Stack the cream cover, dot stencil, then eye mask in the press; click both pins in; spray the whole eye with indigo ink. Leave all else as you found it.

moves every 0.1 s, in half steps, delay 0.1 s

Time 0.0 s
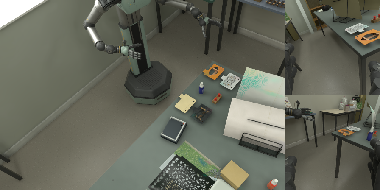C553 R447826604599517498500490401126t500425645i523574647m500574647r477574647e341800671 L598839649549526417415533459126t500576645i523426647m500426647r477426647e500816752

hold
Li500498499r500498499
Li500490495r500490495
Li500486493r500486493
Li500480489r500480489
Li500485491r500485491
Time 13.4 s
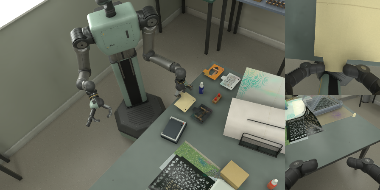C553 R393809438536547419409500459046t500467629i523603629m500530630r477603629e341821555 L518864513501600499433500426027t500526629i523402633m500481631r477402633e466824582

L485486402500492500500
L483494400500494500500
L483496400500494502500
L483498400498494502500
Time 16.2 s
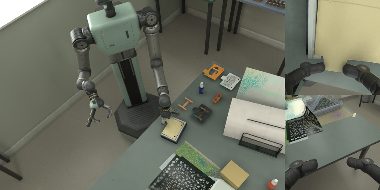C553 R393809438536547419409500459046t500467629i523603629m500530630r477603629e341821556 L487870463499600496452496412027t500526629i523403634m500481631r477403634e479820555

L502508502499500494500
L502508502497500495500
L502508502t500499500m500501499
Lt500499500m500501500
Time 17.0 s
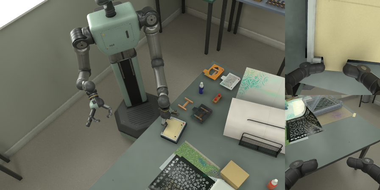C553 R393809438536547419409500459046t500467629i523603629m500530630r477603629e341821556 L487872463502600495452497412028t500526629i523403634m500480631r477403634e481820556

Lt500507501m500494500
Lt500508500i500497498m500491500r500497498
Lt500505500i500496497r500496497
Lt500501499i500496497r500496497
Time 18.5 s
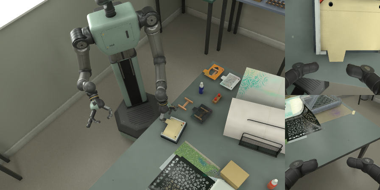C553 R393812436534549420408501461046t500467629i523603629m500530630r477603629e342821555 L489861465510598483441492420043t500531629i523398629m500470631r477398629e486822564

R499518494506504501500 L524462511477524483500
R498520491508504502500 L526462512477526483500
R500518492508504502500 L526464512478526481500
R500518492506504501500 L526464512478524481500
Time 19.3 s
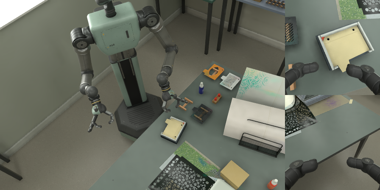C553 R393821432529558424406503467046t500467629i523603629m500530630r477603629e346823552 L501844470522579442412490453043t500531629i523398629m500470631r477398629e518814589

R499510496504504501500 L526464512477526483500e598430538
R498508498 L526464512477524483500
R498508500502502500500 L526466512477524483500
R498506500 L524468511479522483500
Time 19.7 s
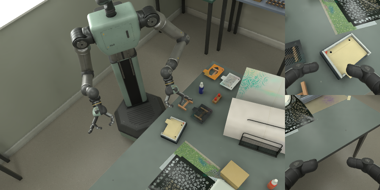C553 R393823431527559424405503469046t500467629i523603629m500530630r477603629e347822551 L506837471519566428405495470043t500531629i523398629m500470631r477398629e534802595

R498502500502500500500 L513478507486514489500e529466519
R498500500 Le512488503
hold
hold
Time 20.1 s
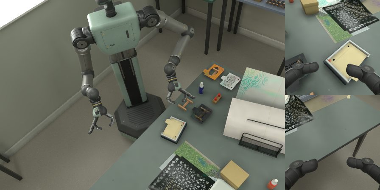C553 R393824431526561425405504469046t500467629i523603629m500530630r477603629e347823550 L510833473516557420402501481043t500531629i523398629m500470631r477398629e541794600

hold
hold
R497498503
R497496503
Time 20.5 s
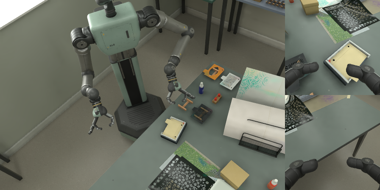C553 R393824431526561425405504469046t500467629i523603629m500530630r477603629e347823550 L510833472516557420402501480043t500531629i523398629m500470631r477398629e541794600

L498500502
hold
hold
hold
B500501502
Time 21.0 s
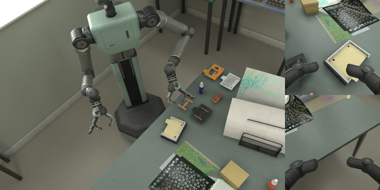C553 R393824431526561425405504469046t500467629i523603629m500530630r477603629e348823550 L510833472516557420402500480043t500531629i523398629m500470631r477398629e541794600

B499505508
B497511518
B495517528
R505496507 B494523536
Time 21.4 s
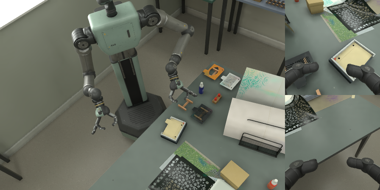C553 R404824432530561427407504465046t500467629i523603629m500531630r477603629e353823549 L518833479521557421403501475043t500531629i523398629m500470631r477398629e543794608

B492528544
B491532552
L501498504 B489536559
B488540565
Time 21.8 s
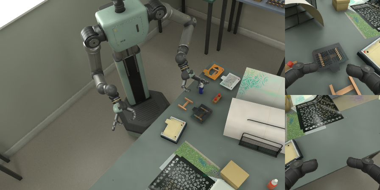C553 R434824439540561431412504453046t500467629i523603629m500531630r477603629e366823548 L542833501531557424407501463043t500531629i523398629m500470631r477398629e548794627

B487542569
B486545575
B485546577
B484548579
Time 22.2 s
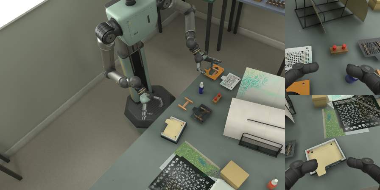C553 R488824462555561443426504432046t500467629i523603629m500531630r477603629e397823551 L577833548549557434419500441043t500531629i523398629m500470631r477398629e551794677

B484548580
B485547578
B485547578
B486545575
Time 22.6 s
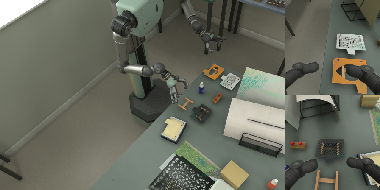C553 R533824496567561458445503417046t500467629i523603629m500531630r477603629e423823561 L598833602563557448436500423043t500531629i523398629m500470631r477398629e542794720

B486543572
B487541567
B489538562
B491533555
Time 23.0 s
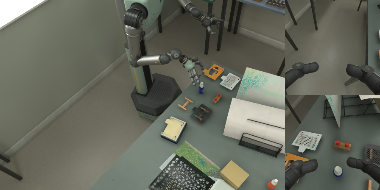C553 R561824529574561471461503408046t500467629i523603629m500531630r477603629e438823570 L605833645572557460451500413043t500531629i523398629m500470631r477398629e530794747

B492528547
B493524539
B495519530
B496513522
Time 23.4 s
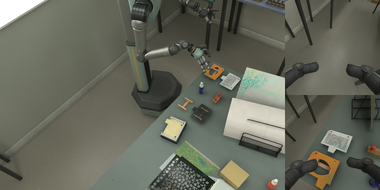C553 R577824557577561482474503403046t500467629i523603629m500531630r477603629e451823581 L605833677576557470464500407043t500531629i523398629m500470631r477398629e516794770

B498507512
hold
hold
hold
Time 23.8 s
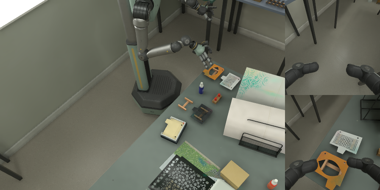C553 R580824563578561484477503403046t500467629i523603629m500531630r477603629e455823585 L605833684577557473467500406043t500531629i523398629m500470631r477398629e511794776

hold
hold
hold
hold
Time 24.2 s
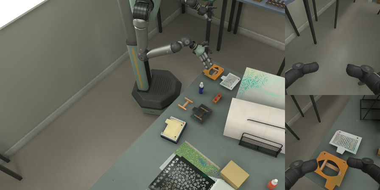C553 R580824563578561484478504403046t500467629i523603629m500531630r477603629e455823585 L605833684577557473467500406043t500531629i523398629m500470631r477398629e511794776

hold
R508516492506506511500
R519534486511514523500
R528542486514516528500
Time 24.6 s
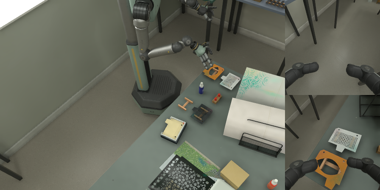C553 R582826562574565484474505404046t500467629i523603629m500531630r477603629e458823586 L604833684577557473467501406043t500531629i523398629m500470631r477398629e511794776

R528544486514516528500
R526546485514516528500
R525548481512516527500
R527548479512518527500
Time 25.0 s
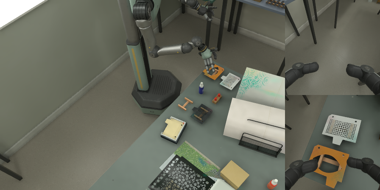C553 R588837558556581484461509408046t500467629i523603629m500531630r477603629e476823591 L605833684577557473467500406043t500531629i523398629m500470631r477398629e511794776

R529550480514518528500
R531550482514516528500
R531550482512516527500
R531550480512516527500
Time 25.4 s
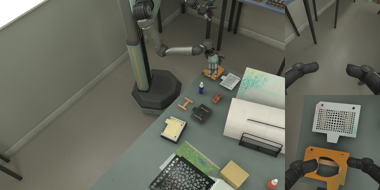C553 R595849554536593487448508415046t500467629i523603629m500531630r477603629e491819587 L605833684577557473467500406043t500531629i523398629m500470631r477398629e511794776

R529550480512516527500
R527546481512516527500
R526544483513516525500
R524540485513514523500
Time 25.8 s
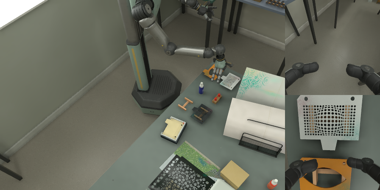C553 R601860550514599494437504423046t500467629i523603629m500531630r477603629e506811581 L605833684577557473467500406043t500531629i523398629m500470631r477398629e511794776

R519536486511514523500
R508520492507508514500
hold
hold
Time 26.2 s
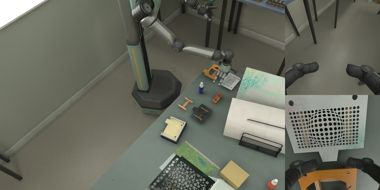C553 R605867547500600500430500428046t500467629i523603629m500531630r477603629e519800575 L605833684577557473467500406043t500531629i523398629m500470631r477398629e511794776

hold
R498518510
R498536518498498500500
R497534514
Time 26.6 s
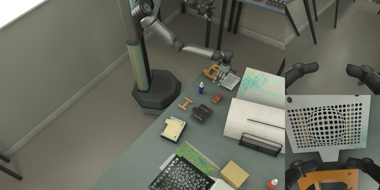C553 R604870549500600500431500428046t500467629i523603629m500531630r477603629e519800575 L604833684577557473467500406043t500531629i523398629m500470631r477398629e511794776

R497522503500498500500
hold
R496500499
Rm500499500
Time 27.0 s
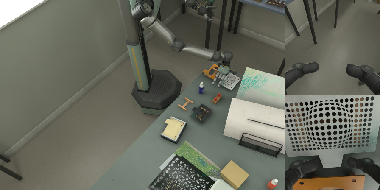C553 R605874550500600500432500427046t500467629i523603629m500531630r477603629e519800575 L605833684577557473467500406043t500531629i523398629m500470631r477398629e511794776

Rt500504500m500495500
hold
Rt500506500m500495500
Rt500506500m500495500
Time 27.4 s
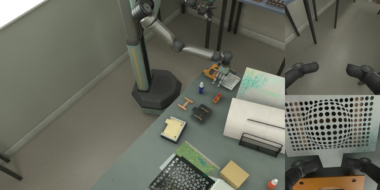C553 R604874550500600500431500427039t500470629i523603629m500527630r477603629e519800575 L605833684577557473467500406043t500531629i523398629m500470631r477398629e511794776

Rm500495500
Rm500495500
Rt500503500m500496500
Rt500503500m500496500
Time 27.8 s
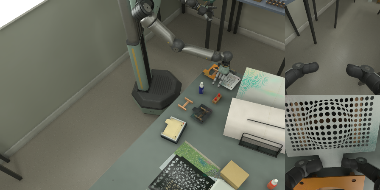C553 R604874550500600500431500427029t500474629i523603629m500521630r477603629e519800575 L605833684577557473467500406043t500531629i523398629m500470631r477398629e511794776

Rt500499500m500499500
Rt500500499i500498502m500497499r500498502
Ri500496503r500496503
Rt500502499i500495504m500496499r500495504
